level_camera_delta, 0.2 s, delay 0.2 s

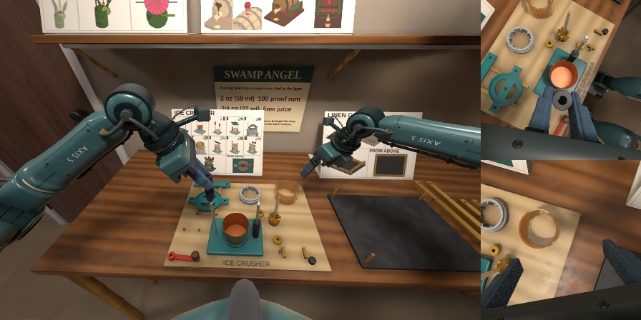R 256 368 437, -18 94 30, 88 1 47, 105. L -78 283 292, 45 88 11, 23 0 -97, 21. Base. Camera 552, 0 61 80, 100 0 0

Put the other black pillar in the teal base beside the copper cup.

L499510500500500500480 B500500500
